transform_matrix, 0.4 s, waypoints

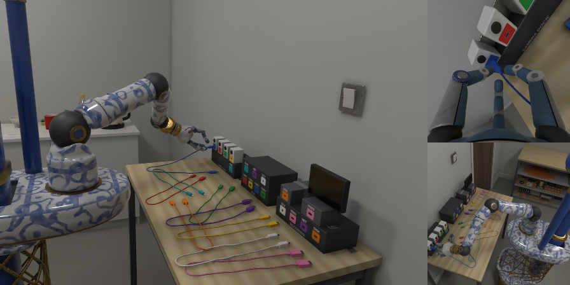R 641 396 94, 86 -4 -50, -50 2 -87, 23, tips 0 -19 147, 17 10 146, -17 10 147. Base. Camera 59 -1050 547, 38 88 -27, 92 -39 4
matrix: -0.042 -0.501 0.865 0.641 -0.999 0.015 -0.040 0.396 0.007 -0.865 -0.501 0.094; gripper: 0.023; thumb: 0.000 -0.019 0.147; index: 0.017 0.010 0.146; middle: -0.017 0.010 0.147
base: 0.000 0.000 0.000

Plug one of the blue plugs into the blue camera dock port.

matrix: -0.083 -0.500 0.862 0.641 -0.997 0.036 -0.075 0.398 0.007 -0.865 -0.502 0.083; gripper: 0.010; thumb: 0.000 -0.009 0.147; index: 0.011 0.007 0.146; middle: -0.011 0.006 0.147
base: 0.000 0.000 -0.001
